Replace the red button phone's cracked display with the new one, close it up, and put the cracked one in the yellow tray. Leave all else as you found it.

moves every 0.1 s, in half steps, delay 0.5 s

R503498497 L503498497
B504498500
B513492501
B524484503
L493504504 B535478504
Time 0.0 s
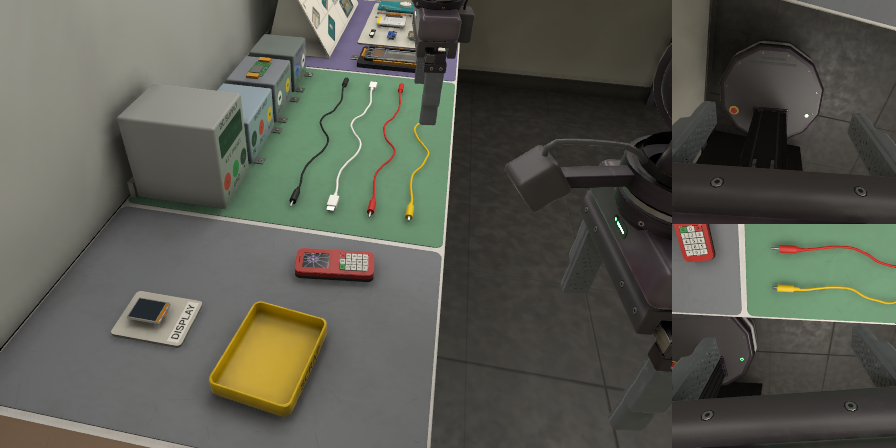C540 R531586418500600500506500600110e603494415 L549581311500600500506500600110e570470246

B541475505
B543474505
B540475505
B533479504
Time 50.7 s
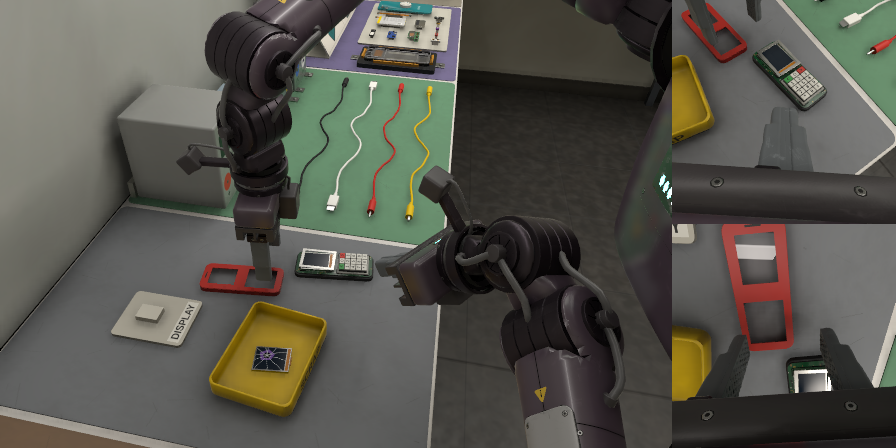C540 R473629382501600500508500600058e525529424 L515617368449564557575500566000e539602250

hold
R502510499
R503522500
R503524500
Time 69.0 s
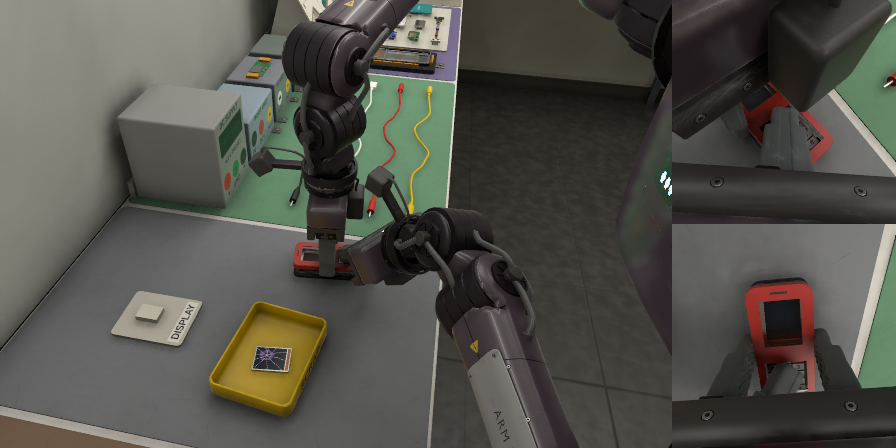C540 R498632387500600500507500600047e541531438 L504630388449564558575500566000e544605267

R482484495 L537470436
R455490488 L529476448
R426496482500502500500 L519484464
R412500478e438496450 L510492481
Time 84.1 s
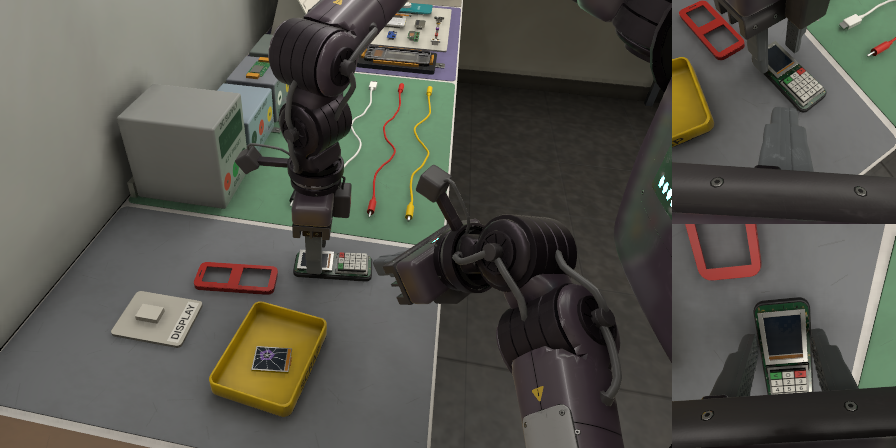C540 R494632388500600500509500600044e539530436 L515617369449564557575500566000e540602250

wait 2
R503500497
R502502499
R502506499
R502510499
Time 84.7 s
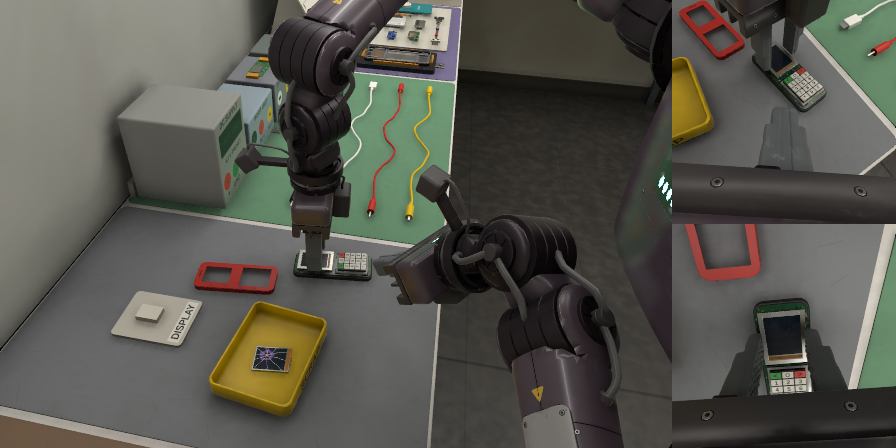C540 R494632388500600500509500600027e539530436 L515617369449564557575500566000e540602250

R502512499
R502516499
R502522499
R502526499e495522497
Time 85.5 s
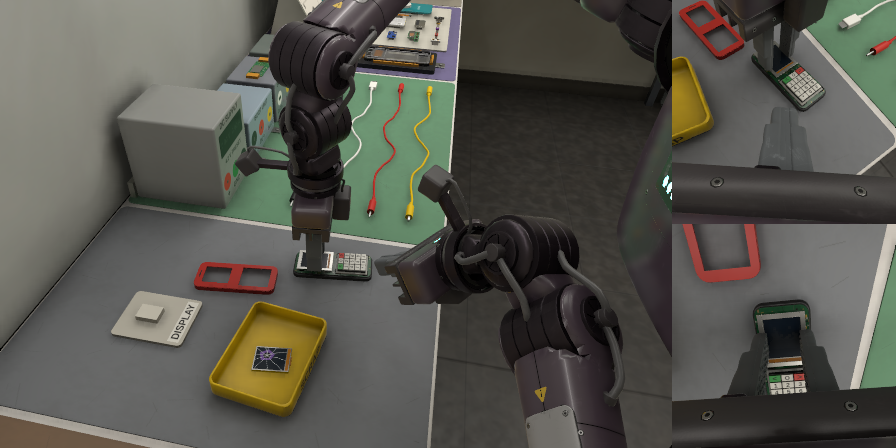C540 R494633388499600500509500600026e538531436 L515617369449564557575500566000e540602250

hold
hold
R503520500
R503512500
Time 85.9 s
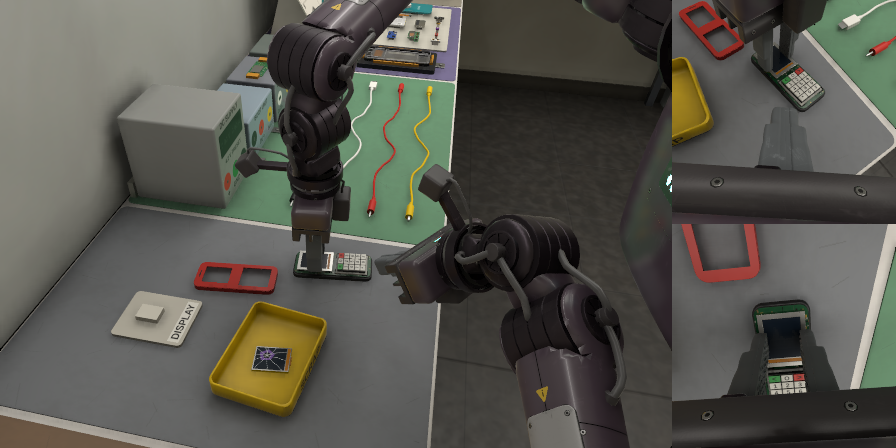C540 R494633388500600501509499600026e538532436 L515617369449564558575500566000e540602250

R502504499500500500500
R502498499
R502492499
R502488499
R503490497
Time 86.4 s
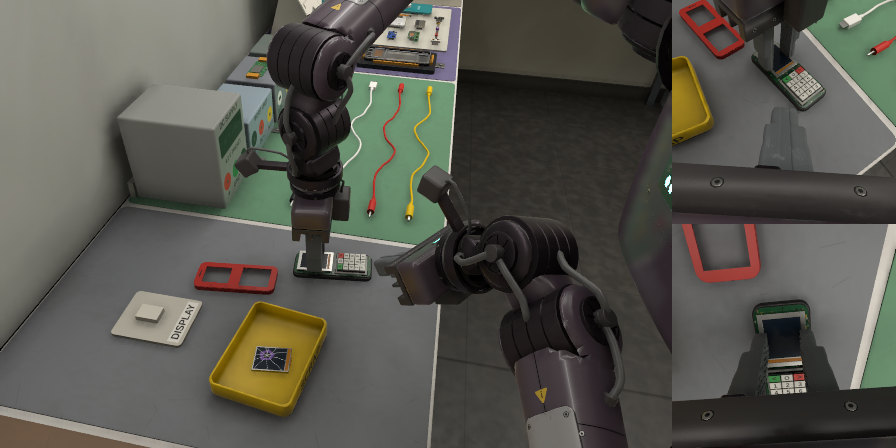C540 R494633388500600500508500600026e538532436 L515617369449564557575500566000e540603250

hold
hold
R502498499
R500496497500500500532
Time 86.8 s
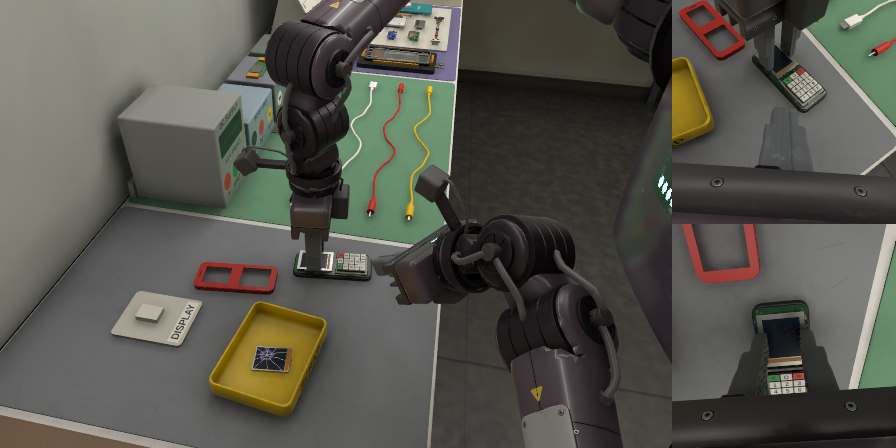C540 R494632388500600500508500600026e539532437 L514617369449564557575500566000e540603250

R490488495
R474482491
R444486485500498500500
R415492479
R405498474e433492439
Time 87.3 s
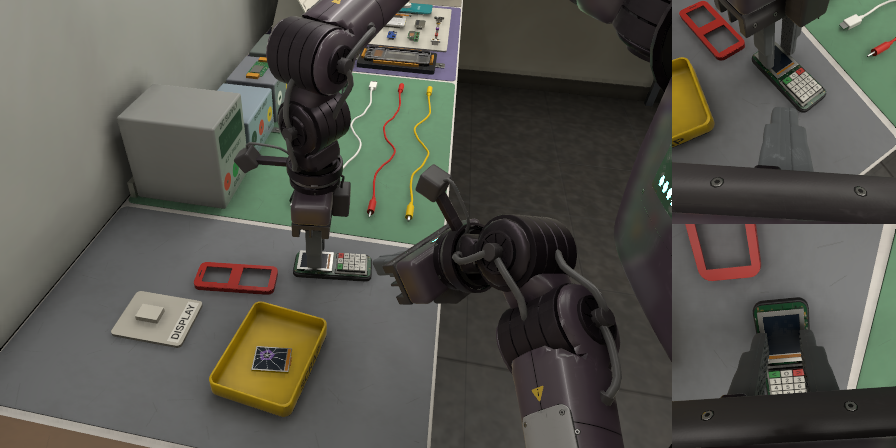C540 R494631388500600500508500600026e539532437 L515617369449564557575500566000e539602250

R410500475
R432502483
R458506489
R482504495
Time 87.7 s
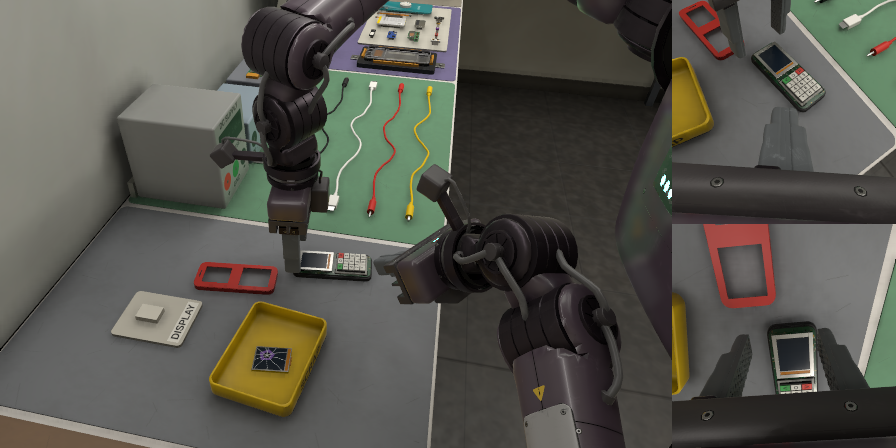C540 R482629385500600500508500600058e531531431 L515617369449564557575500566000e540602250

hold
hold
hold
R502510499
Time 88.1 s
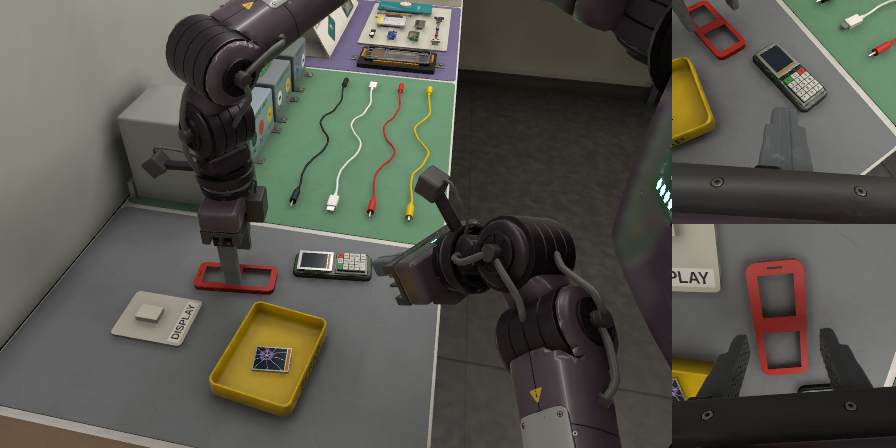C540 R466630381500600500508500600058e522530422 L514617369449564557575500566000e539603250

R502522499
R502524499
R502518499
R503512497
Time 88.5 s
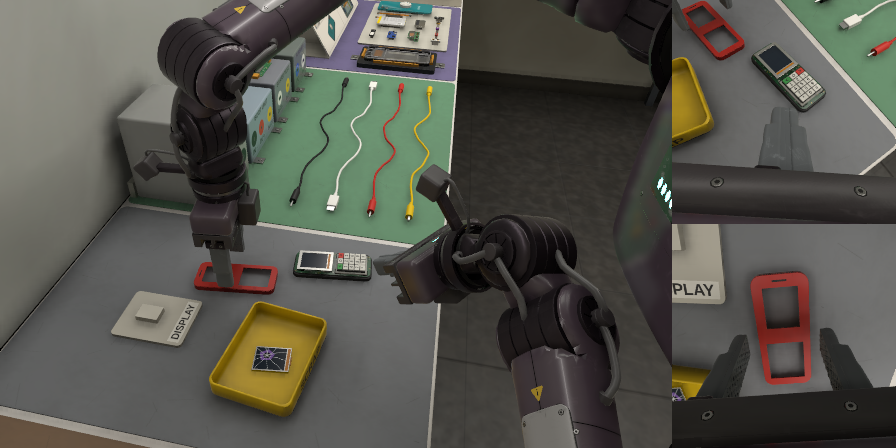C540 R465630381500600500508500600058e521531420 L515617369449564557575500566000e539603251

R503506497
R502502499
R502500499
hold
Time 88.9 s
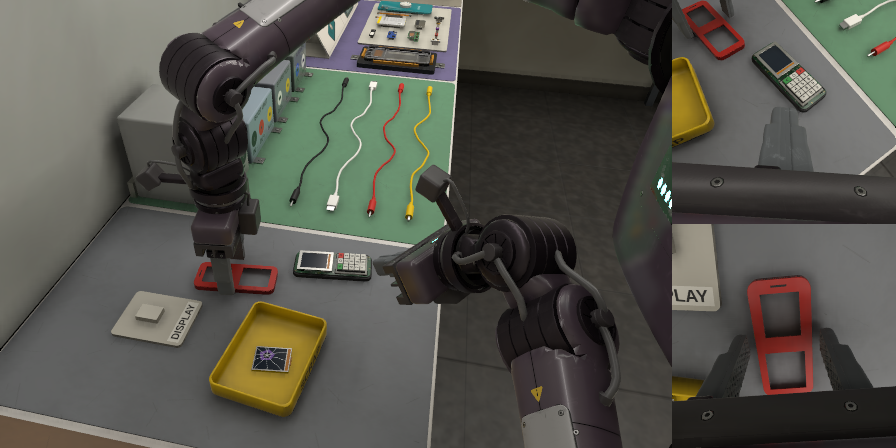C540 R465635381500600500508500600058e520534419 L515617369449564557575500566000e539603250

hold
R502498499500500500460
R502498499500500500460
R503498497500500500460
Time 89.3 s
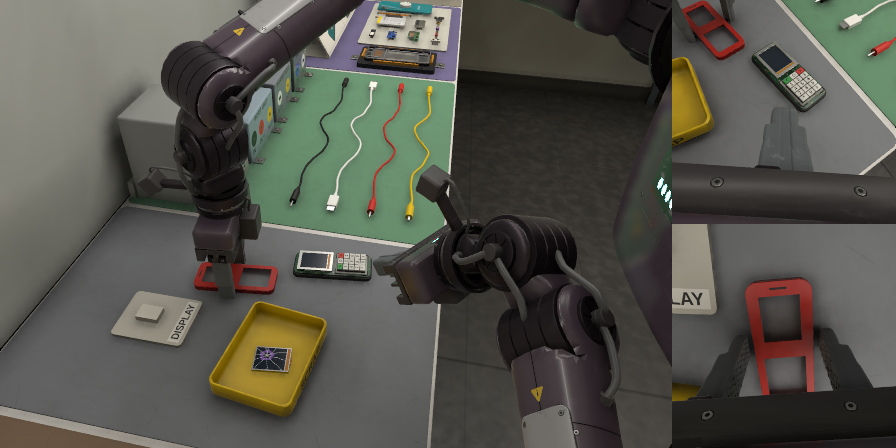C540 R465636381500600500508500600058e520534419 L515617369449564557575500566000e539603250

hold
R502498499500500500460
R502498499500500500490
R502496499500500500490
R504486499500500500490
R510474499
R536470505
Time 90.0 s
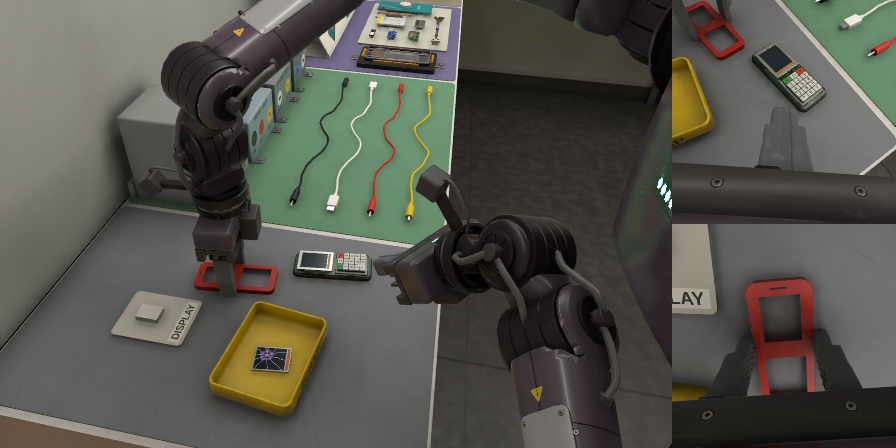C540 R465636381500600500508500600047e520534419 L515617369449564557575500566000e539603250

R566472512e537482542
R587482514e549486553
R595492515e553496552 Le507502499
R595500515e554504546
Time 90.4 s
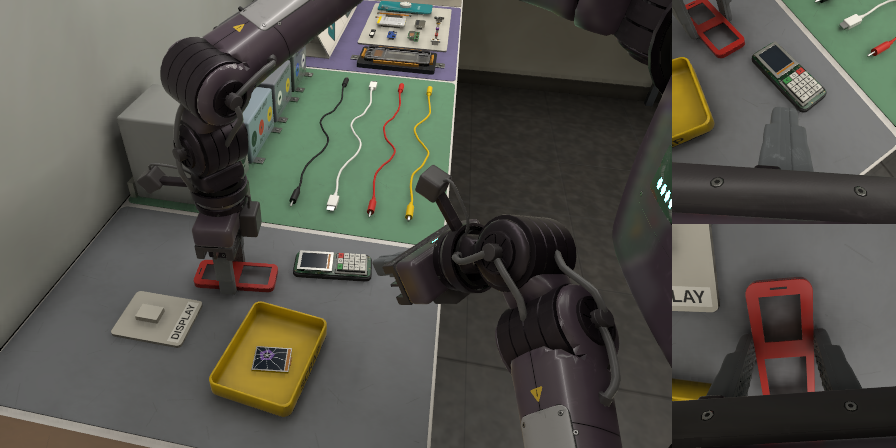C540 R466633381500600500508500600047e521533420 L515617369449564557575500566000e539603250

R587500514e553504539
R566498512 Le506506500
R546498507
R523498502
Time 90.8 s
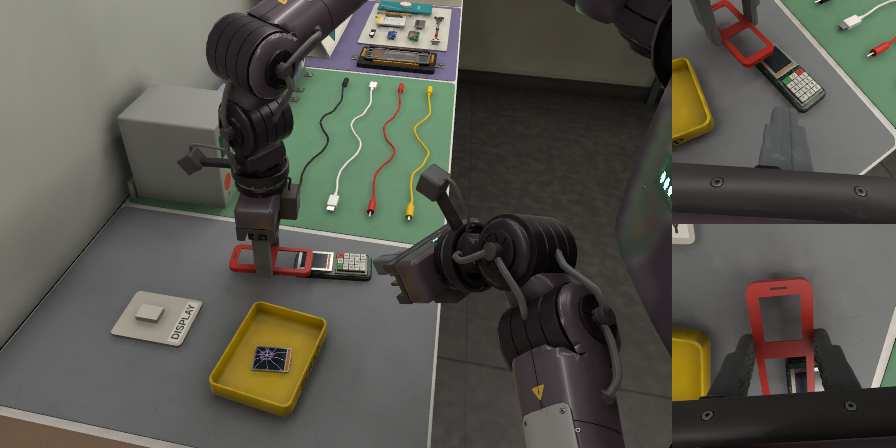C540 R480630384500600500508500600047e528530428 L515617369449564557575500566000e539601250

hold
R502498499
hold
R503498497
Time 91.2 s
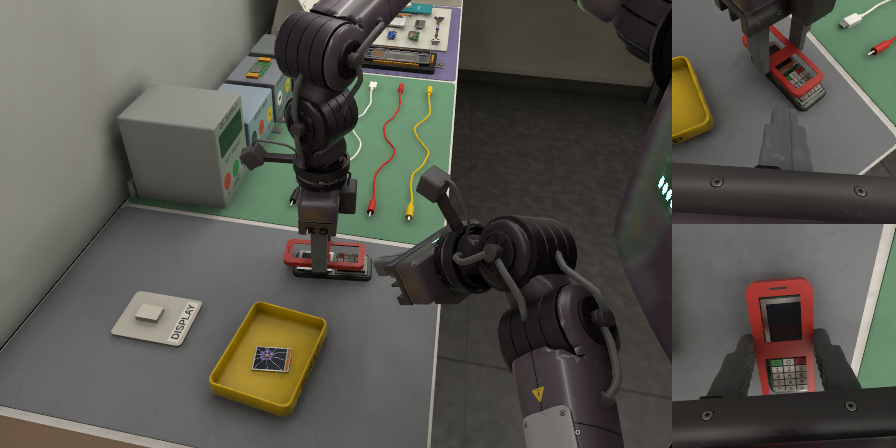C540 R497630387500600500508500600047e540531437 L515617369449564558575500566000e540603250

R503506497
R502514499
R502514499
R500510497
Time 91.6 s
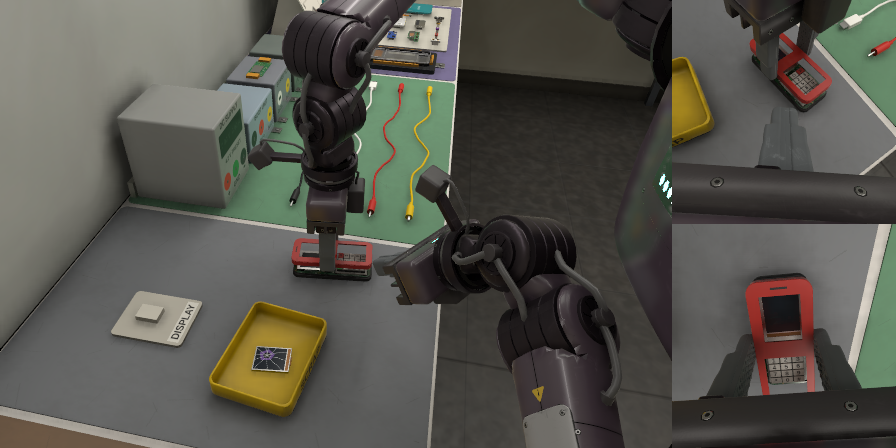C540 R498630387500600500508500600047e542531438 L515617369449564557575500566000e540602250

R500508497
R502508499
R502508499
R502510499
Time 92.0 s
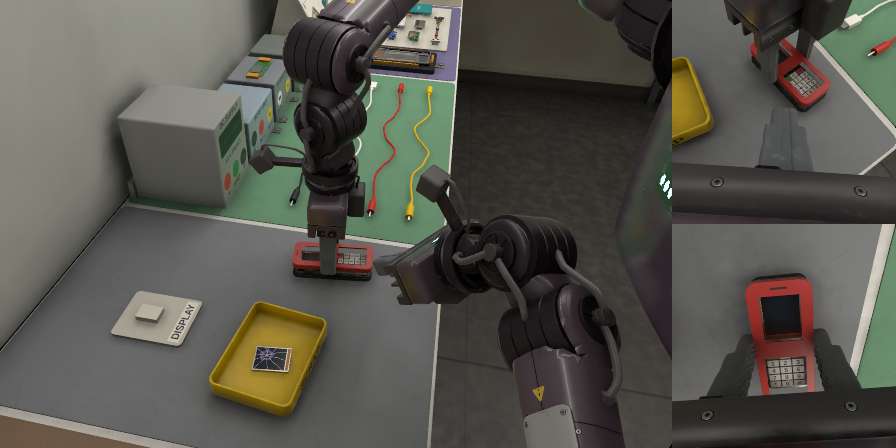C540 R499632387500600500508500600047e541532438 L515617369449564557575500566000e540602250

R502516499
R502522499
hold
hold
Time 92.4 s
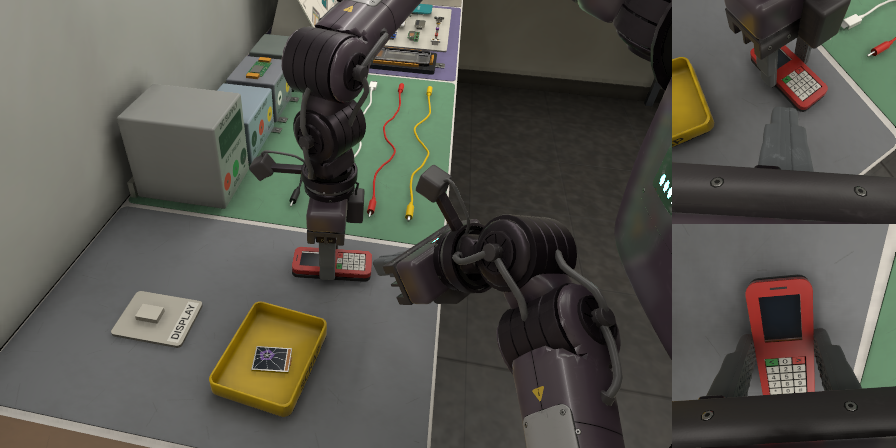C540 R498634387500600500508500600047e541532438 L515617369449564557575500566000e540602250

R504512499
R504502499
R504496499
R504492499
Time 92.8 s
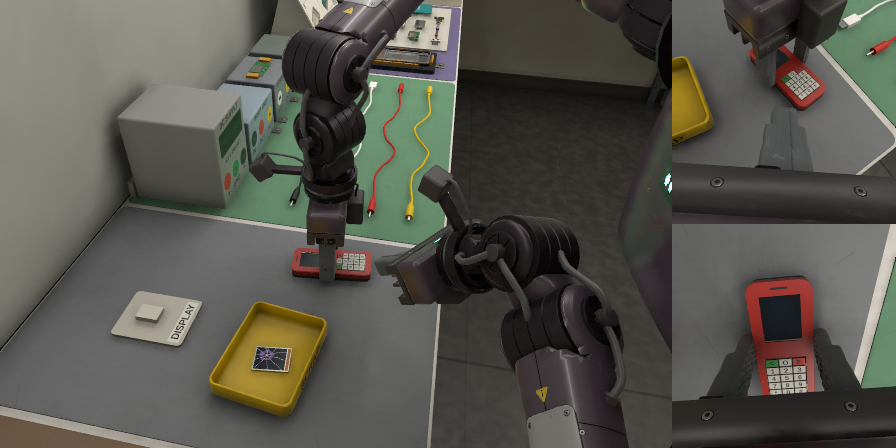C540 R498634387500600500508500600047e540533438 L515617369449564557575500566000e540602250

hold
hold
R500496497
hold
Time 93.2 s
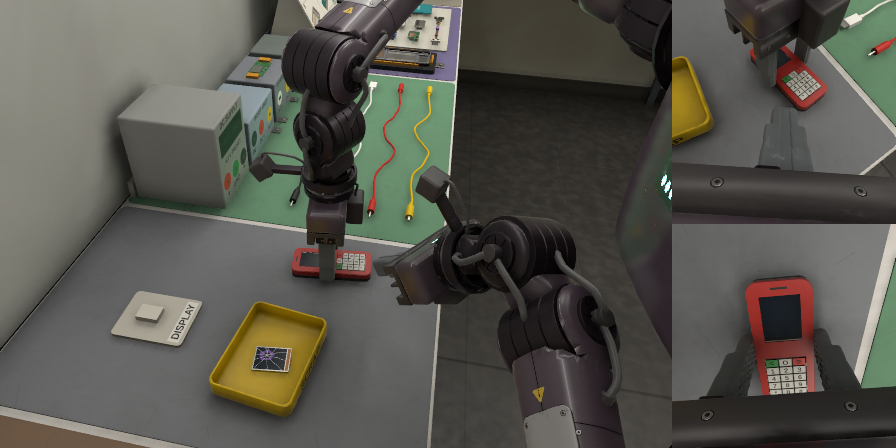C540 R498634387500600500508500600047e541533438 L514617369449564557575500566000e540602250

hold
hold
R502502499
R502506499
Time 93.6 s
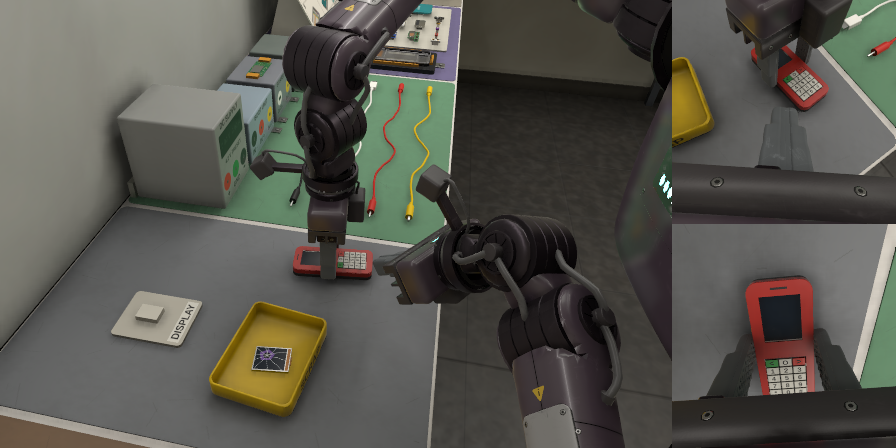C540 R499634387500600500508500600047e541532438 L515617369449564557575500566000e540602250

hold
hold
hold
hold
R503500497500500500519 L503498497500500500540
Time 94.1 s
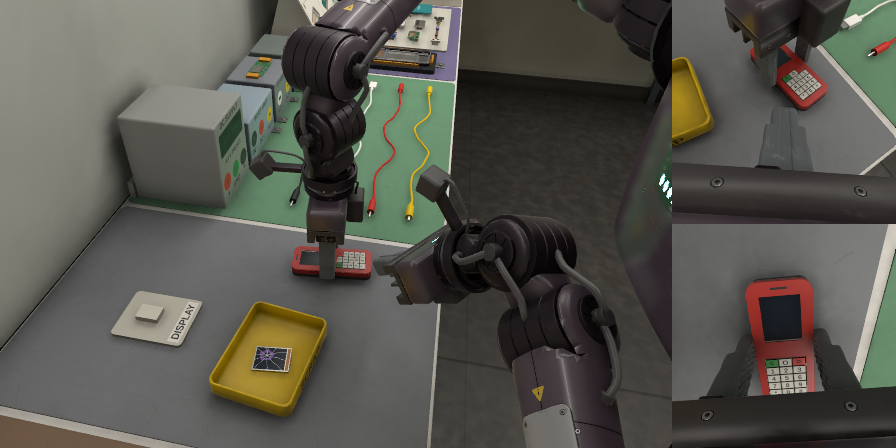C540 R498634387500600500508500600047e541533438 L515617369449564557575500566000e540602250

L503498497500500500540
L502500499500500500540
L502500499500500500540
L502498499500500500540
L503498497500500500528
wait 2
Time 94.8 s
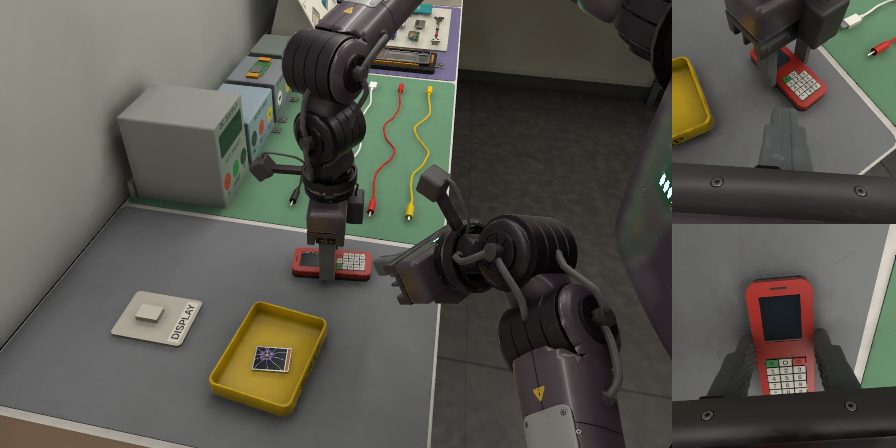C540 R499634387500600500508500600058e541533438 L515617369449564557575500566008e540602250

R502490499 L502498499
R502474499
R502448499
R502422499
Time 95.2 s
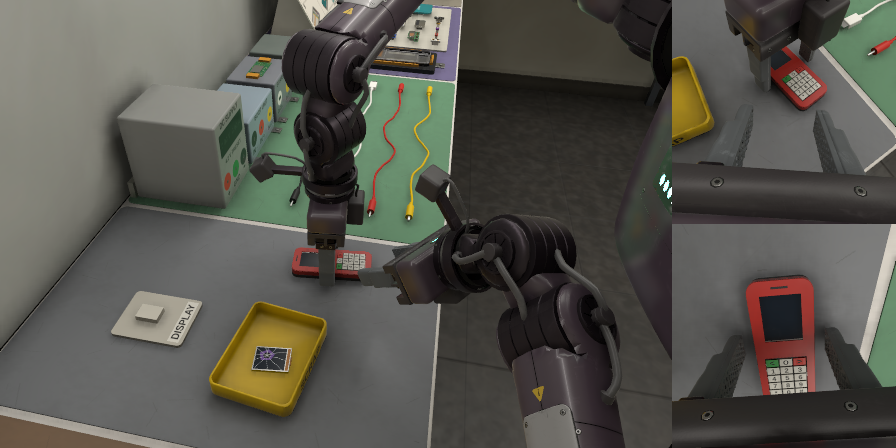C540 R499635387500600500508500600066e541533438 L515617369450565557575500566050e540602250

R502416499
R502428499e510462499
R502452499e505464496
hold
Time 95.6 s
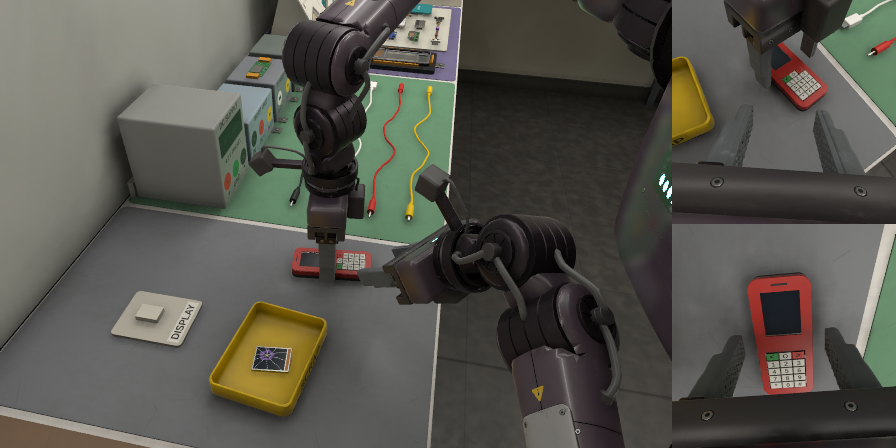C540 R499629387500600500508500600066e543531439 L515617369450565557575500566050e540602250

R502496499
hold
hold
hold
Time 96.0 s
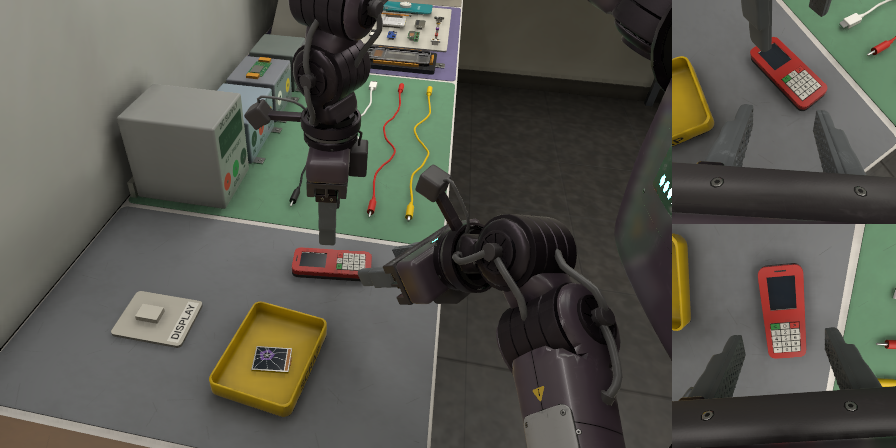C540 R499614387500600500508500600066e546524440 L515617369450565557575500566050e540603250

hold
L503498497
hold
hold
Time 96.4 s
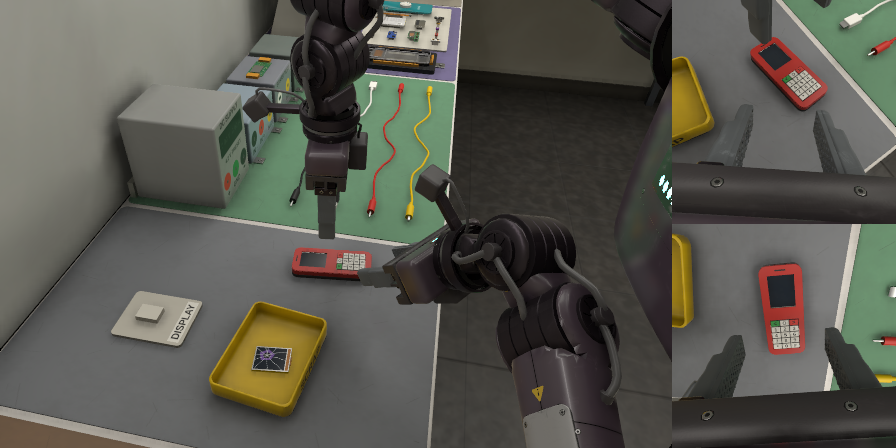C540 R498613387500600500508500600066e546524439 L515617369450565557575500566050e540603250

hold
hold
hold
hold
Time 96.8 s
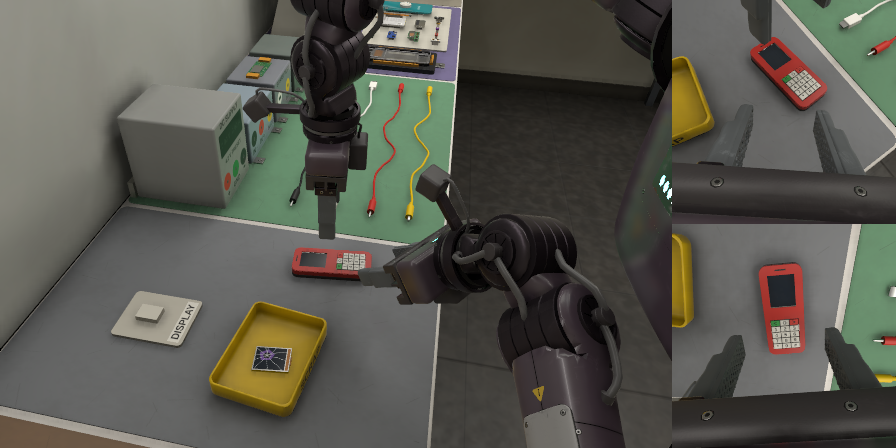C540 R499613387500600500508500600066e546524439 L515617369450565557575500566050e540603250

hold
hold
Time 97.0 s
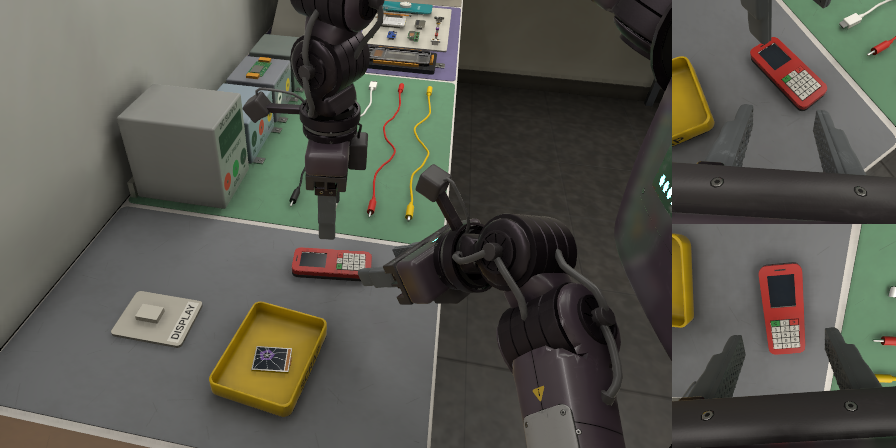C540 R499613387500600500508500600066e546524439 L515617369450565557575500566050e540603250

hold
hold
hold
hold
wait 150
done
